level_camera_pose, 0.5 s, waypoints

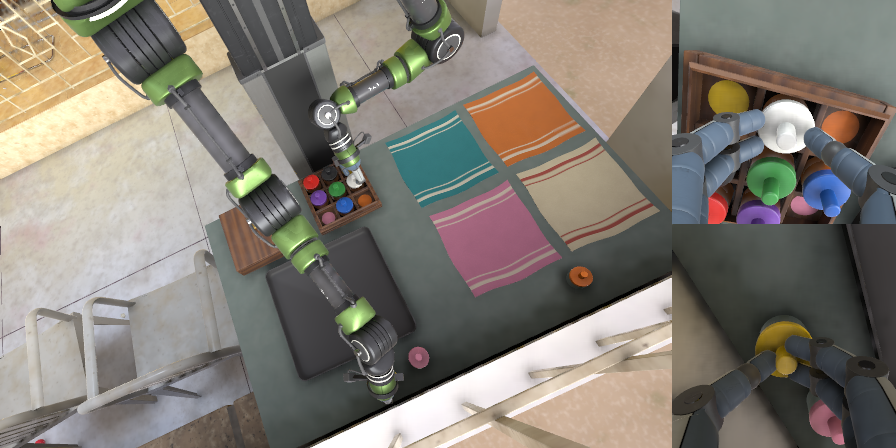R -87 1029 16, 0 100 0, -7 0 100, 5, tips 0 -13 145, 12 10 147, -12 9 147. L -157 1015 586, 1 100 0, 54 0 -84, 30, tips 0 24 146, 12 -23 147, -12 -23 147. Base. Camera 1081, -19 90 38, 98 20 0
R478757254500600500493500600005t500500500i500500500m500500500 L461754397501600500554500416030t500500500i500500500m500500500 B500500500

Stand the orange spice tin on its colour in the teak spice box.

R478757254500600500493500600000t500509496i500493497m500493497 L462742395499600500554501416031m500500499
